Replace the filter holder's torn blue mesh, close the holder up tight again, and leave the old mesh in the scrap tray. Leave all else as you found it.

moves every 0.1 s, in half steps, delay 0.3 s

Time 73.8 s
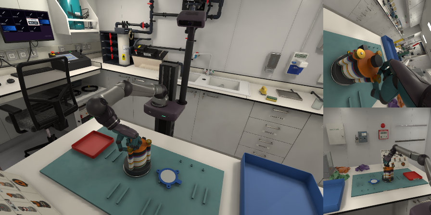C528 R473623377509594467597499525010t518530607i517565609m506545562r490543556l478542551e449589471

hold
hold
Rt500513493i503483491
Rt500500499i500499500
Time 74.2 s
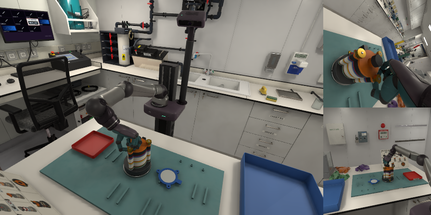C528 R473623377510594467596499527010t518530607i517565609m506545562r490543556l478542551e450589469

Rt500498500i500502500
Rt500496501i500505500
Rt499492501i499508499m500499503r500499502l500499501
Rt498492501m500499506r500496504l501497503
Rt499496499i500503499r500499505l500499504
Rt500500499m500500506r500499503l500499503
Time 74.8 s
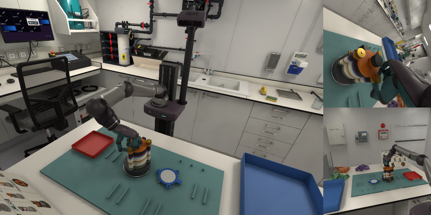C528 R473623377510594467596499526013t518528607i517567609m506545562r490543556l478542551e451589469

R499488503i500499500m500500506r500501505l500501504
R499470503i500499500l501499504
R499452503m500500503l501499504
R501444504r500500502
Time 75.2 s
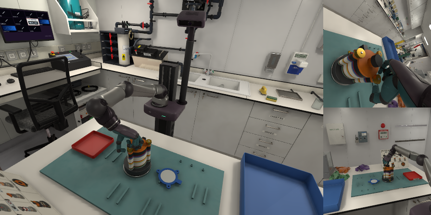C528 R473623377509594467596500526022t517521607i517573608m506544569r490541561l478540555e451589469

R501452504r500499501
R500468504r500499501
Rr500499501
hold
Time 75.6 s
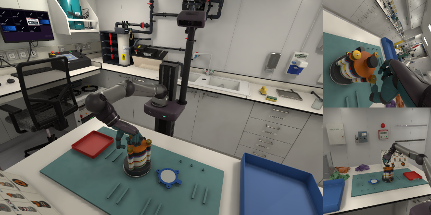C528 R473617377509594467596500526021t517522606i517572608m506544574r490541565l479539559e453587468

hold
hold
Rt500500501i500501502
Rt500495508i498508510
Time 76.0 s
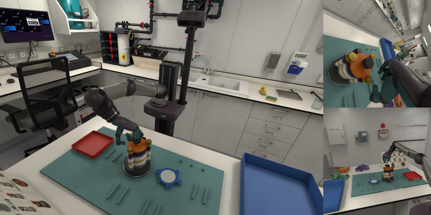C528 R473614377509594467596500526021t517522607i517572608m506544574r490540566l479539559e455585467

Rt502483516i498520516
Rt500472515i499527513
Rt500472508i501521506
Rt498483502i501512501
Rt498493499i500506499
Rt498497499
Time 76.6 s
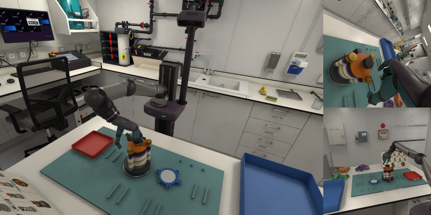C528 R473614377509594467596500526055t518501623i515597624m506544574r490540566l479539559e455585467

hold
R501496502500504500500t499501500i500499500
R501490504503508501500t500501501
R501486504504516500500t500506502i500497501
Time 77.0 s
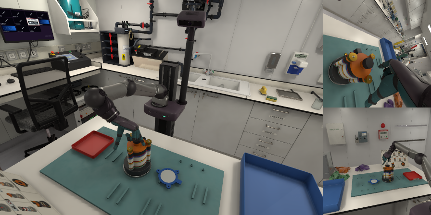C528 R473614377509594467596500526072t516488623i515606624m506544574r490540566l479539559e455585467

R500486504507524502500t500503501i500498501
R500488504509530501500t500504501i500492502
R501490504511532502500t500510502i500486503m500500499r500500498l500500499e487490518
R501492504511532500500t500504500i500495500m500500501r499500500l500500501e487492516
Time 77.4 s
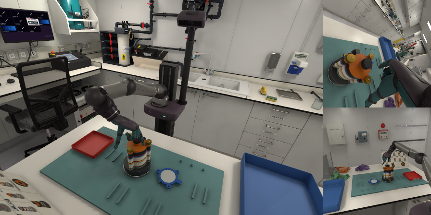C528 R473612377507595468598500521068t515491624i515604624m506544574r490540566l479539559e455585468

R501494504511532500500l500500501
R501496504511534500500i500501498m500500501r500500501l500500501
R500496504511534500500i500499500
R500496504510532498500t500503500i500496501
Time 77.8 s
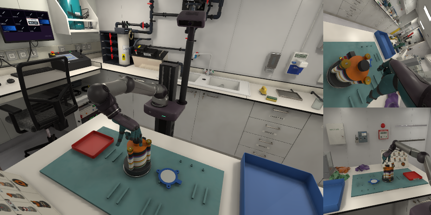C528 R473611377501596474600500503056t515497625i515593626m506544574r490540565l479539559e452582471

R500496504510532498500t500516502i500481501m500500498r500500498l500500498
R499496503509532496500t500504500i500496500m500500499r500501500l501500500
R501496504509532496500i500500499r500500501
R500498504509532496500t500502498i500503499m500500501r500500501
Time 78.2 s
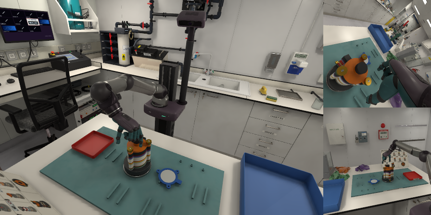C528 R473611378497598480599500484054t515498625i515592626m506544575r490540566l478539560e451580474

R500498504509534496500t500508500i501487499m500500499r500500499l500500499
R499498503509534496500t500502500i500497500m500500501r500500499l500500499
R499498503509534496500t500504500i500499500r500500501l499500500
R499500503509532495500i499500500r500500501l500500501
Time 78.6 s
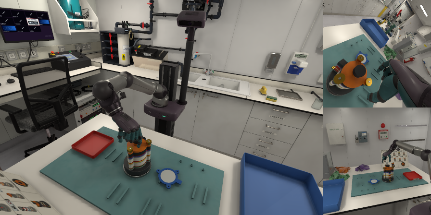C528 R473611378496599487594500466045t515505625i515586625m506544574r490540566l479539560e449577477

R497500503509532495500t500502500
R500500504509532495500t500503500i500495500
R500500504509532495500t500504500i500496500e494492513
R500506504508530493500i500496500
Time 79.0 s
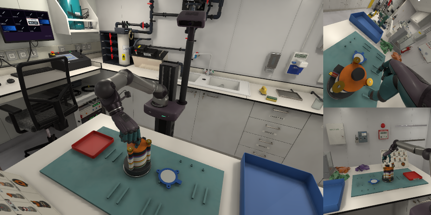C528 R473611378496600493586500449037t515511625i515580625m506544574r490540566l478539560e449574480

R497510503506526493500t500504500
R497510503505520496500t500504500
R499506503t500504500
Rt500508499i501491499m500500498r500500499l500500499
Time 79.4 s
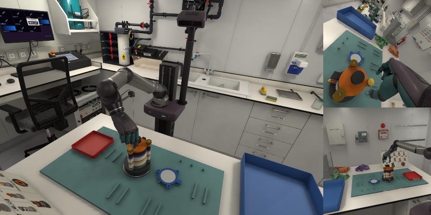C528 R473612379499600498576500435031t515514625i515576625m506544574r490540566l479539560e448572482

Rt501515497i502484497m500500497r500500497l501500497
Rt500501500i500501500m500500501r499500500l501500500
Rm500500502r500500501l500500501
Rm500500502
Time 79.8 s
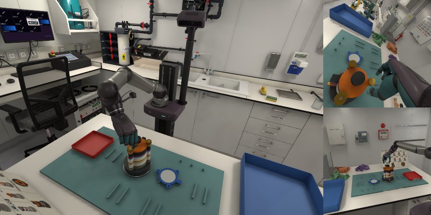C528 R472613379500600500571500429021t515521624i516570625m506544573r490540566l479539559e447571483

hold
hold
Rt500499500
hold
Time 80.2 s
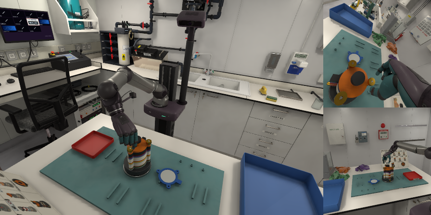C528 R472613379500600500571500430024t515520624i515574625m506544574r490540566l478539560e447571483

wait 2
R503512501
R504524500
R506536498
R506536493
R507526480
R510514469
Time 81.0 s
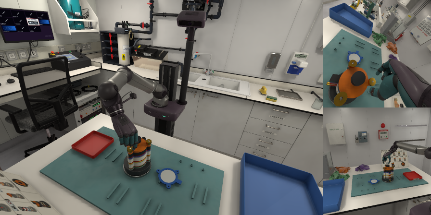C528 R473615379500600500571500430025t515519624i515574625m506544574r490540566l478539560e447572483

R515504460
R522500462
R532498471t500504500
R540498483t501508499
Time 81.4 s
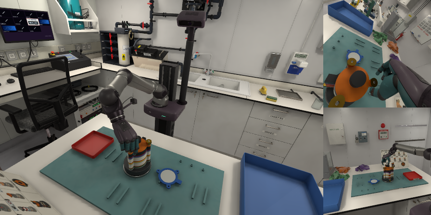C528 R474619376500600500571500430026t515518625i515574625m506544574r490540566l478539560e448574481

R547496499t504510499
R551496515t507511499
R541496534t510510500
R523498551t512505500
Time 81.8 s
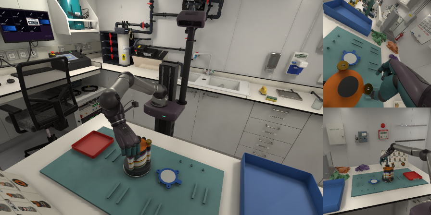C528 R477620370500600500571500430032t510512624i515574625m506544574r490540566l478539560e452577475

R494498552t502499501
R476498545t499496501
R465498532t497495501
R458498520
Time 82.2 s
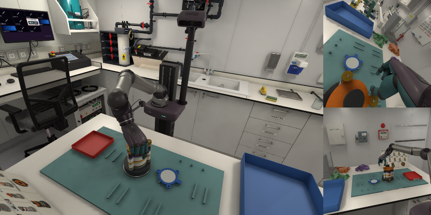C528 R484619373500600500571500430020t517524624i515574625m506544574r490540566l478539560e451573478

R459498505e484518502
R462498489e493524488
R475500473
R492500460
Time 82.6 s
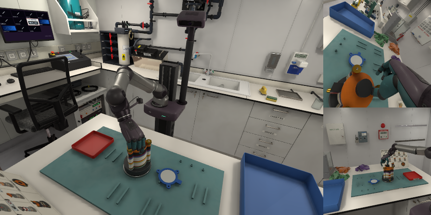C528 R479619379500600500571500430024t516520625i515574625m506544574r490540566l478539560e447571484

R508500459
R521498460
R532498471t499505499
R542498482t501508499
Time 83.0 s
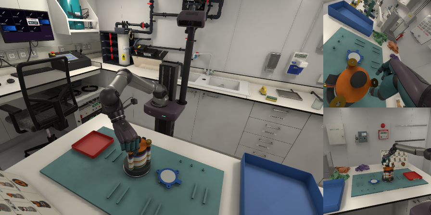C528 R474620376500600500571500429026t515518625i515574625m506544574r490540566l478539560e447574481

R549496499t503511499
R550496513t507511499
R537496535t509508500
R518498549t508503500
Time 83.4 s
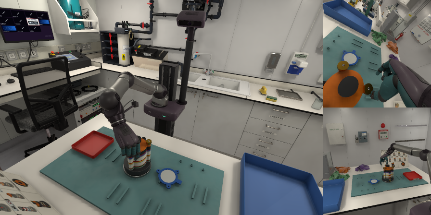C528 R477620370500600500571500429031t509513624i515574625m506544574r490540566l478539560e452577475

R494498552t501498501
R478498544t499496501
R466498534t498496501
R458498520
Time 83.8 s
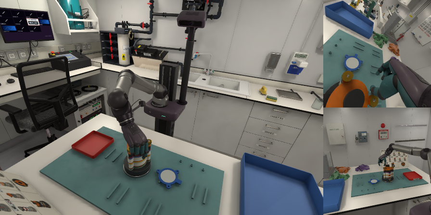C528 R484619373500600500571500430020t517524624i515574625m506544574r490540566l478539560e451573478

R456500504t499498500
R460500490
R475500473
R494498462
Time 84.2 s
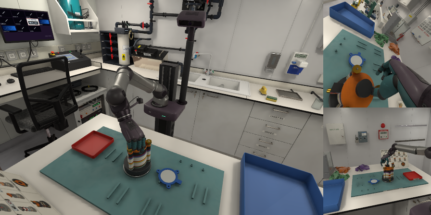C528 R479619379500600500571500430024t515520625i515574625m506544574r490540566l478539560e447571484

R510498458
R521498460
R530498472t500506499e525518465
R540498483t501509499
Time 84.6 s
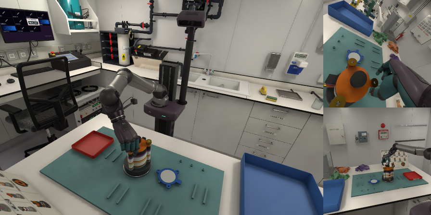C528 R474620376500600500571500430026t515518625i515574625m506544574r490540566l478539560e448574481

R547498499t503511499
R550496513t507511500
R536496533t509508500
R520498548t509503500
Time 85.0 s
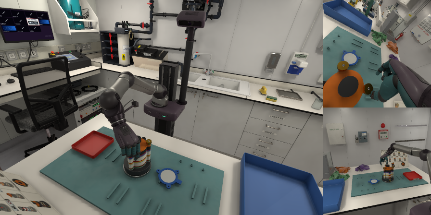C528 R477620370500600500571500429031t509513624i515574625m506544574r490540566l478539560e452576475

R494498552t501498500
R479498546t499495501
R466498534t498495501
R458498520
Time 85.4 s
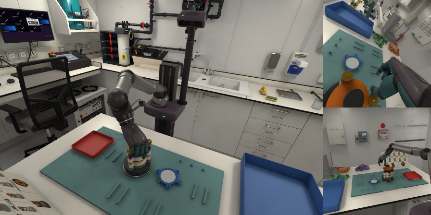C528 R483619373500600500571500430020t517524624i515574625m506544574r490540566l478539560e451573478

R456500504
R460500491
R472500489
hold
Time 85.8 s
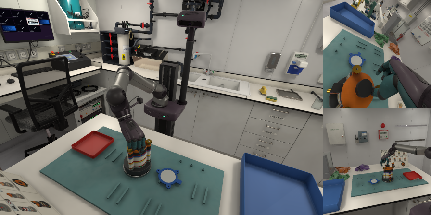C528 R479619379500600500571500430024t516520625i515574625m506544574r490540566l478539560e447571484

hold
hold
hold
hold
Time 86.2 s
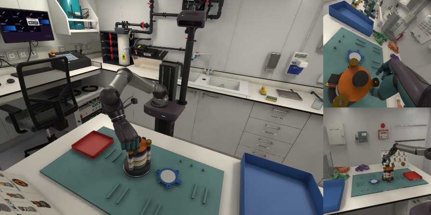C528 R474619378500600500571500430025t516519625i515574625m506544574r490540566l478539560e447573483

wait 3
R501498502
hold
hold
R505498485
R508498469
R515498460498498501500
R522498462
R532498471t499507499
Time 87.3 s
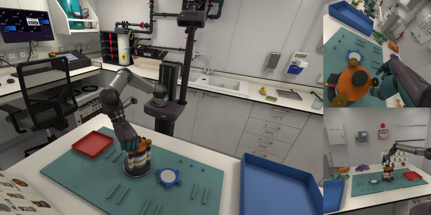C528 R474619377500600500571500429025t516519625i515574625m506544574r490540566l478539560e447573482

R540498481t500510499
R540498500t503512499
R536496516t507511499e495494508
R520496531t508507500e483488523
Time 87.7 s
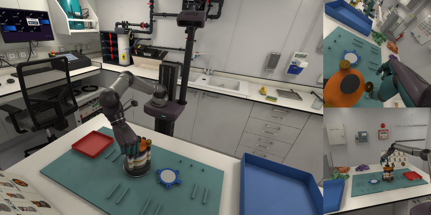C528 R476619371500600500571500430033t512511625i515574625m506544574r490540566l478539560e451576476

R504498539t507503500
R484498538t502498501
R473500531t501495501
R465500520t499492501
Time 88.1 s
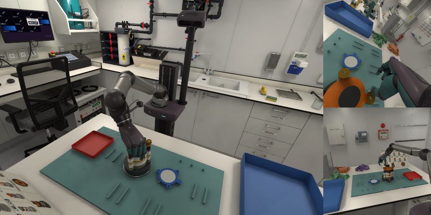C528 R482619371500600500572500431020t515524623i515574625m506544574r490540566l478539560e452575476

R459500505t497489501
R462500489t494488501
R471500474t491489501
R489500466t488493501
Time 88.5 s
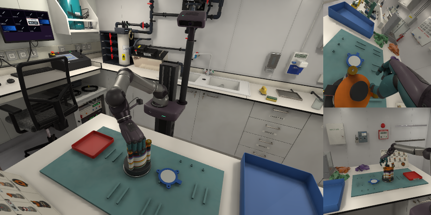C528 R480619376500600499572500430016t521528623i515574625m506544574r490540566l478539560e448573481

R510500464t487500500
R529498474t493504500
R537498486t497506499
R537496501t501508500
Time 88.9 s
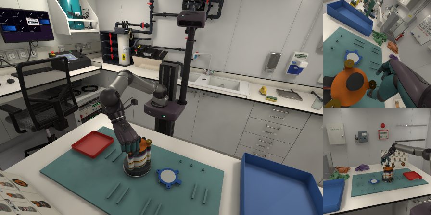C528 R474619374500600500571500430033t516511625i515574625m506544574r490540566l478539560e449575479

R532496516t505508500
R519498529t508508500
R507500540t511504500
R485500540t511499501
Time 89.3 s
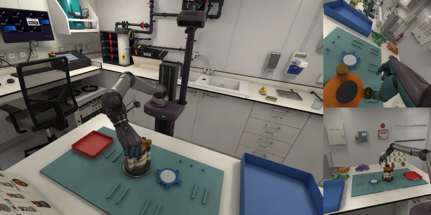C528 R479619370500600500572500430030t505514624i515574625m506544574r490540566l478539560e452576475

R470500535t509495501
R461500521t506492502
R458502507t502489502
R464502490t497488502
